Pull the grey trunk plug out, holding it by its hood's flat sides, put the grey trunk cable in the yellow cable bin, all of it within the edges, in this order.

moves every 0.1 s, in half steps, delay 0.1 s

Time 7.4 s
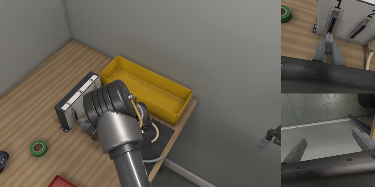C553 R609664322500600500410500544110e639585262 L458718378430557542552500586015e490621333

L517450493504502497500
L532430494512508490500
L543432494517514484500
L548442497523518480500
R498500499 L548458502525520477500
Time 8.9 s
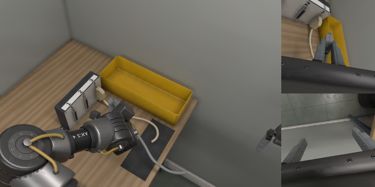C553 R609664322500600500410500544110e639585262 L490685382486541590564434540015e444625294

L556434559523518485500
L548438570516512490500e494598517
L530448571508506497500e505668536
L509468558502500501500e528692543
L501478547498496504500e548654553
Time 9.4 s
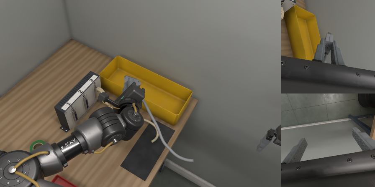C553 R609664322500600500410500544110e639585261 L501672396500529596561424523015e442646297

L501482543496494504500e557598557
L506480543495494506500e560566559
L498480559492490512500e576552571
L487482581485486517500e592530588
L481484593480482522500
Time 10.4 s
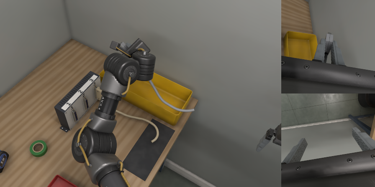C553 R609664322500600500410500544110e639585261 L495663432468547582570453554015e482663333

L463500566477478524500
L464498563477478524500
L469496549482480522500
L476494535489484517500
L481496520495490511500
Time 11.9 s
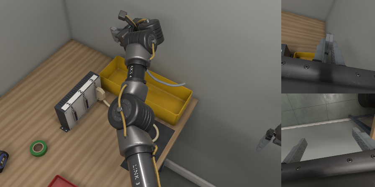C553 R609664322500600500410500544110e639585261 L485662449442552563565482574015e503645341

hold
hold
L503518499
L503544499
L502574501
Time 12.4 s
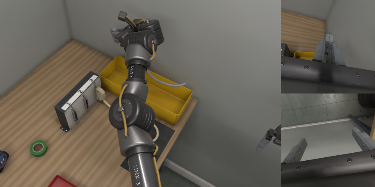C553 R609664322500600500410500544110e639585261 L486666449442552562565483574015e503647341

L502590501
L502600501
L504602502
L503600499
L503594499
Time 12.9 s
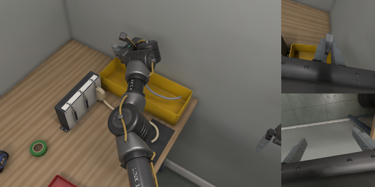C553 R609664322500600500410500544110e639585261 L486691450442552562564483575015e503660341

L503590499
L501584498
L501572498
L500560500
L503546499
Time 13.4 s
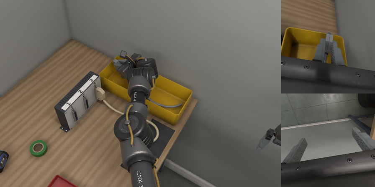C553 R609664322500600500410500544110e639585261 L486711450442552562564483574015e507668340

L503538499
L501532498
L500530500
L500518500
hold
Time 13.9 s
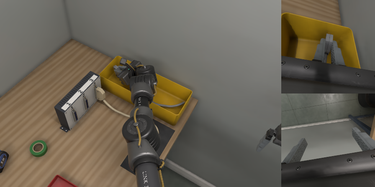C553 R609664322500600500410500544110e639585261 L486718450442552563564482574015e512671341

hold
hold
L499502502500500500500
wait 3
L500500500
hold
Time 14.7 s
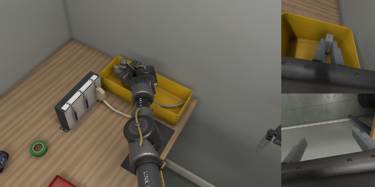C553 R609664322500600500410500544110e639585261 L486718450442551563564482574015e512672340

hold
hold
L500500500500500500530
hold
hold
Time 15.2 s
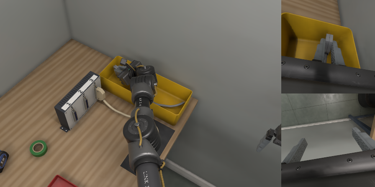C553 R609664322500600500410500544110e639585261 L486718450442552563565482574029e512672340

L500500500
hold
L509488491498500499500
L520472478
L531450464
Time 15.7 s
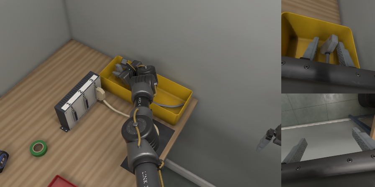C553 R609664322500600500410500544110e639585261 L488716448442552562564483574045e507672340

L540430451
L547412445
L553404443
R503500499 L548412448
L539426457
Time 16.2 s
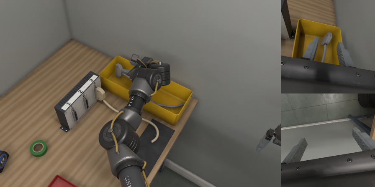C553 R609664322500600500410500544110e639585261 L500696436442552563565482574045e495672337

L523452471
L511478487
hold
L500500500
hold
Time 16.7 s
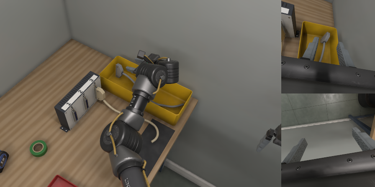C553 R609664322500600500410500544110e639585261 L502690432442552563565483574045e497673337

hold
hold
hold
hold
hold
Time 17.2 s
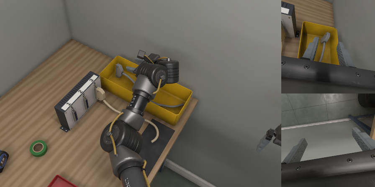C553 R609664322500600500410500544110e639585261 L502690432442552562564483574045e497673337

hold
hold
hold
hold
hold
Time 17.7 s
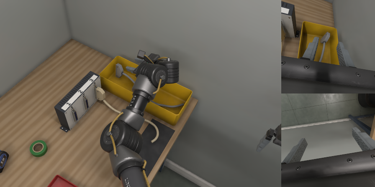C553 R609664322500600500410500544110e639585261 L502690432442552562564483574045e497673337

done
